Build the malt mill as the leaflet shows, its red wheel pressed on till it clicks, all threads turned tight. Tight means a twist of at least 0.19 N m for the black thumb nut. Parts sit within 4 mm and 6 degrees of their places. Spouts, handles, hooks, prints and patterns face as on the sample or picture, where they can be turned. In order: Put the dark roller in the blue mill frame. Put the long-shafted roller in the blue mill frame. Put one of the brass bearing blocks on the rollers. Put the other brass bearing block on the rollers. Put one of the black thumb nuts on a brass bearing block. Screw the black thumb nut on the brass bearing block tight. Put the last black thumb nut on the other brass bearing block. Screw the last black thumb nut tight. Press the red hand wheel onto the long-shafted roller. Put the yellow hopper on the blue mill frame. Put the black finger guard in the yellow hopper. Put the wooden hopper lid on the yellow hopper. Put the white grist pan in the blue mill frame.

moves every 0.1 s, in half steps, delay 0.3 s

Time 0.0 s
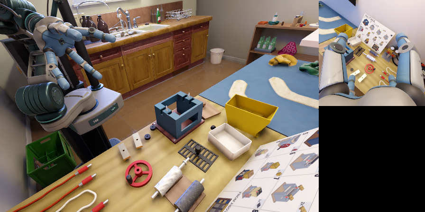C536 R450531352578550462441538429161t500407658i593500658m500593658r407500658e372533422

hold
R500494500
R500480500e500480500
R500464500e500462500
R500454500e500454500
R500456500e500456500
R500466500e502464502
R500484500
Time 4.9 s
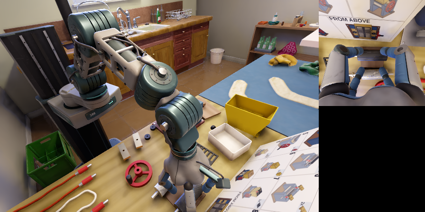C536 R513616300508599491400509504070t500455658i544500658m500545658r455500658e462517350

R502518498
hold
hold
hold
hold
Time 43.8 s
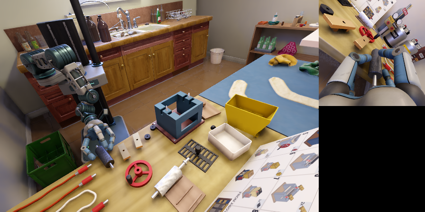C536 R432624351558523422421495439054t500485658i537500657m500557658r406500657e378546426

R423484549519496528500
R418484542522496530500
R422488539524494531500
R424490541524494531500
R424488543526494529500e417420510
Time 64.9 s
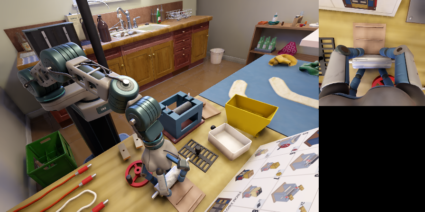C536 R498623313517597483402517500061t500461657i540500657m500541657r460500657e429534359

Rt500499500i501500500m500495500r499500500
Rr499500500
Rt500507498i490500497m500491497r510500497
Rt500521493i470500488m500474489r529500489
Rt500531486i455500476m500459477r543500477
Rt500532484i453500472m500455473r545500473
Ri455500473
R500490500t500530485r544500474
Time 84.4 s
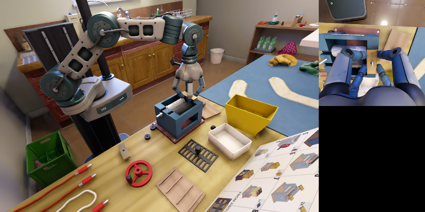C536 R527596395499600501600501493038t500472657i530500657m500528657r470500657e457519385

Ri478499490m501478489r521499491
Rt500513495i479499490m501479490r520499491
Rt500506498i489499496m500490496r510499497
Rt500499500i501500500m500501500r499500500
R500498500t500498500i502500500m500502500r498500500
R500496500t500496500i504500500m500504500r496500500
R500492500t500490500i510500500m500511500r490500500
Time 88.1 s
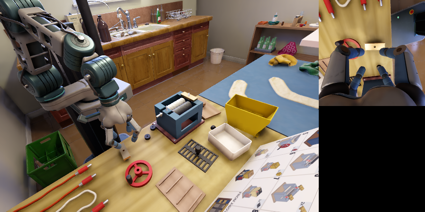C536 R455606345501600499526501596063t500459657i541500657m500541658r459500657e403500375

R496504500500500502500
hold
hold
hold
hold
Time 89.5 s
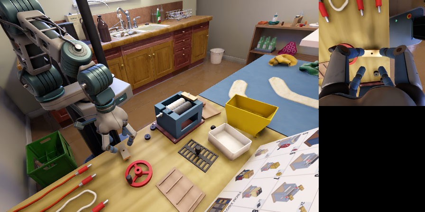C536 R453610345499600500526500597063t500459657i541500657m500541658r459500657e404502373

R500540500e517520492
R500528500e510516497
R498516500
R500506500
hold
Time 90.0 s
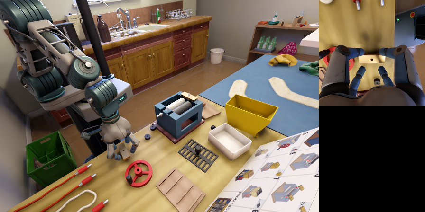C536 R454622345500600500526500597063t500459657i541500657m500541658r459500657e409506371

hold
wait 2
Rt500504500i495500500m500495500r504500500
hold
Rt500504500i495500500m500495500r504500500
Rt500504500i495500500m500495500r504500500
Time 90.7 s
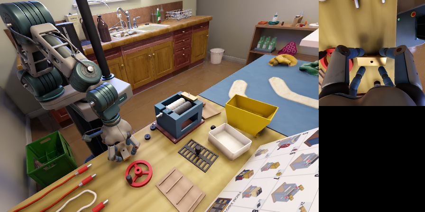C536 R454624345501600500526500597059t500461657i539500658m500539658r460500657e410507371

Rt500504500i495500500m500495500r504500500
Rt500504500i495500500m500495500r504500500
Rt500504500i495500500m500495500r504500500
Rt500504500i495500500m500495500r504500500
Rt500504500i500500499m500500499r504500500
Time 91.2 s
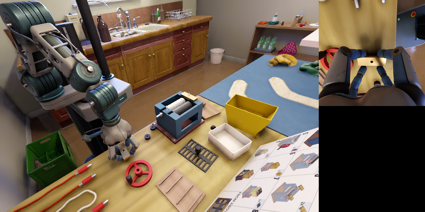C536 R454624345501600500526500597047t500467657i533500658m500532658r466500657e410507371

Rt500502499i496500498m500495498r503500499
Rt500507497i486500495m500486495r511500496
Rt500512495i478500491m500477491r519500492
R500494500t500514494i476500489m500476489r522500490
R500486500i477500490
R502470502r520500491
R506452503t500512495
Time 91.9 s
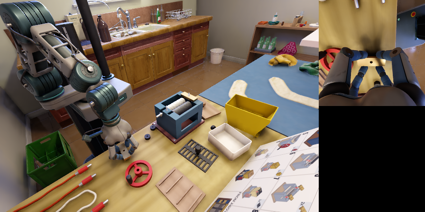C536 R454623345501600500526500597039t500471656i529500657m500529657r470500657e409507371

R521436512496498496500
R539428526491496493500
R557426538491494491500
R568430545491492489500
R576438548493492491500
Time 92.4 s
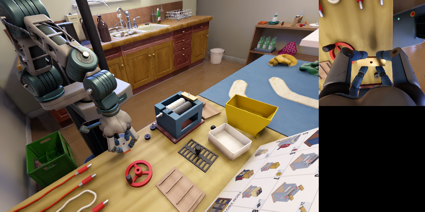C536 R460608349504600495524503597039t500471656i529500657m500529657r470500656e405501376

R583444553497492494500e524502515
R587452552502490500500
R589458552507490505500
R588464550509492509500
R584468549509492511500
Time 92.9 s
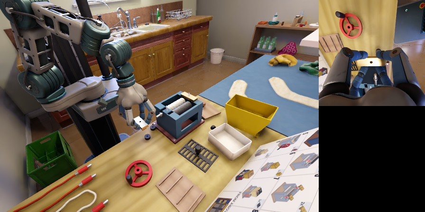C536 R478594360509599493518506598039t500471656i529500657m500529657r470500656e409499380

R572474544507494511500
R558484535505496507500
R539496524502498504500
R518506512
R504508504
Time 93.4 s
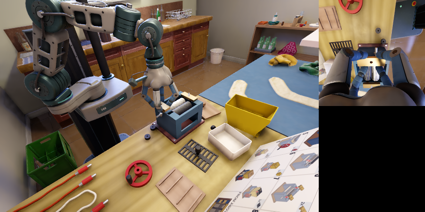C536 R500587373500600500511500599039t500471656i529500657m500529657r470500656e428504378

R502504500
hold
hold
hold
R498502498
R498506500
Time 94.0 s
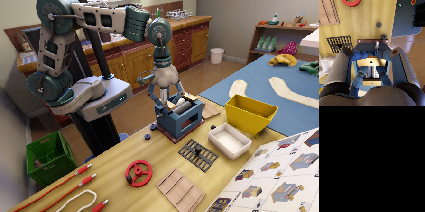C536 R501588374500600500511500599039t500471656i529500657m500529657r470500656e431505378

R498510500502498500500
R498510500
R498510498
R498510500
R500512500
R500512500
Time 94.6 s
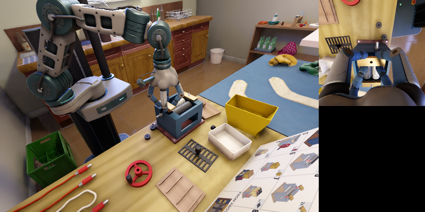C536 R501590374500600501510499599039t500471656i529500657m500529657r470500656e431505378

R500510500
R500510500
R500510500e500512502
R500510500e502512502
R500510500i478501490m501477489r520501491
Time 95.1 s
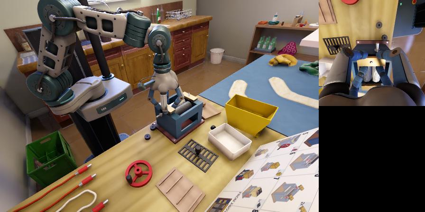C536 R501593374500600501510499599039t500471656i529500657m500529657r470500656e432506378

R500510500i478501490m501477489r520501491
R500510500i478501490m501477489r520501491
R500498500i478501490m501478490r520501491
Ri478501490m501478490r520501491
Ri478501490m501478490r520501491
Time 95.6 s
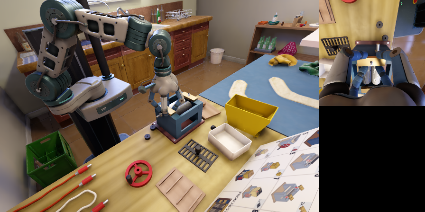C536 R501596374501600501510499599039t500471656i529500657m500529657r470500656e432508378

Ri478501490m501478490r520501491
Ri478501490m502478490r520501491
Ri478501490m502478490r520501491
R500500500t500508497i484501494m501484494r514501495
Rt500502499i495500498m500495498r504500498
R500498500t500499500i501500500m500501500r499500500
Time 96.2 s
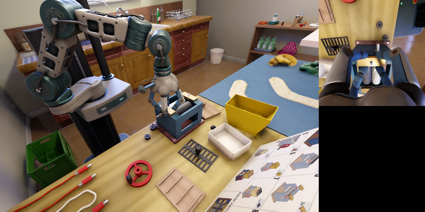C536 R501596374500600501510499599039t500471656i529500657m500529657r470500656e432507378

R500496500t500497500i503500500m500503500r497500500
R500494500t500495500i506500500m500506500r495500500
R498490500t500493501i507500500m500508500r493500501
R498482500t500493501i506500500m500507500r493500501
R500466500t500496501i503500500m500503500r497500501
R494454497498500498500t500499500r499500500
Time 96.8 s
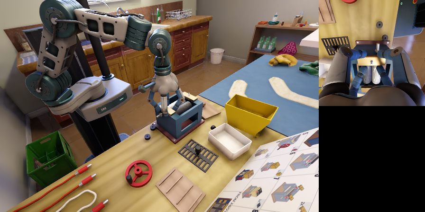C536 R500594374500600501510499599053t500464657i536500657m500536657r464500657e432507378

R466458486495500495500
R437472477495500491500
R416490468493500491500
R411512466493500493500
R426544472496500498500
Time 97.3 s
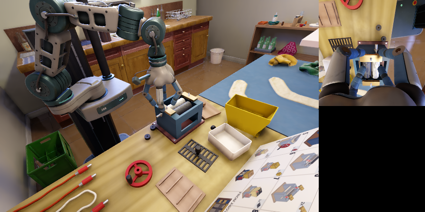C536 R494586371504600498510501599058t500462657i538500657m500538657r462500657e422502379

R445570478500500504500
R468586488505500509500e517522494
R485584492507502509500
R496570498505502507500
R500554500503500506500
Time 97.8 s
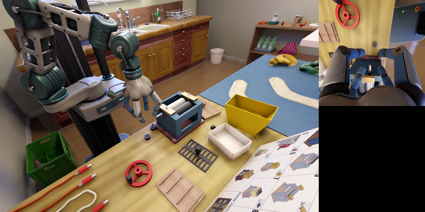C536 R477598365505600497510503599058t500462657i538500657m500538657r462500657e411500380

R500536500502500504500
R500520500
hold
hold
R500500500
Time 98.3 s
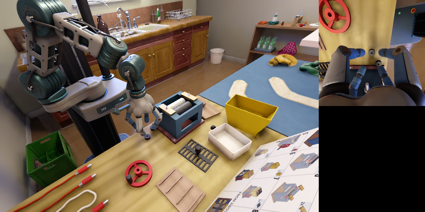C536 R476611365500600500511500599058t500462657i538500657m500538657r462500657e418505377

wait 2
R500502500t500501500i499500500m500499500r501500500
R500514500t500510500i490500500m500489500r511500500
R500528500t500504499i494500498m500494498r506500498
R500542500t500503500i496500500m500496500r503500500
R500550500t500504500i496500500m500496500r504500500
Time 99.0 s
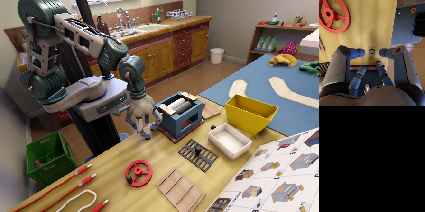C536 R476613365500600500511500599048t500467657i534500657m500534657r466500657e419505377

R500548500t500503501i497500501m500497501r503500501
R500538500t500504500i496500500m500496500
R500526500t500504499i494500498m500494498r505500498
R500516498t500510496i486500494m500486494r514500494
R500508498t500503499i496500499m500496499r505500499
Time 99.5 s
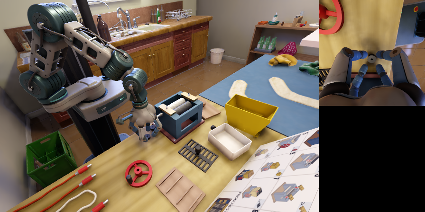C536 R476624365500600500511500599040t500471658i529500657m500529657r471500657e425510376

Rt500506498i491500497m500491497r510500497
Rt500495503i507500504m500508504r493500504
Rt500495502i508500503r492500503
Ri510500504m500509504r491500504
Ri504500501m500504501r496500501
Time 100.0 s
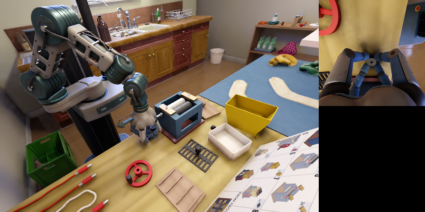C536 R476626364500600500511500599028t500476656i523500656m500523656r477500656e426511375

Rt500505500i495500500m500495500r506500500
Rt500505500m500493499
Rt500505500i494500499r507500499
Rt500505500i494500500m500494500r506500500
Rt500505500i495500500m500495500r506500500
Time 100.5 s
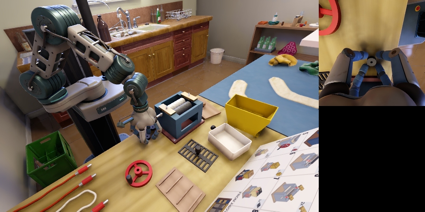C536 R476626364500600500511500599028t500476657i524500658m500524658r476500658e426511376

Rt500503500i495500500m500495500
Rt500504498i494500497m500493497r507500497
Rt500511494i483500491m500482491r518500490
Rt500518489i473500483m500473482r528500482
Rt500519489i471500482m500471481r529500481
R500494500
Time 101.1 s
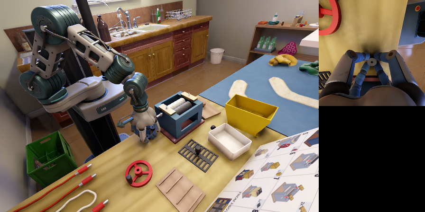C536 R476626364500600500511500599022t500480657i521500658m500520658r480500658e426511375

R500486500
R500470500e483492506
R502454498
R509434491496496496500
R518420480493490491500
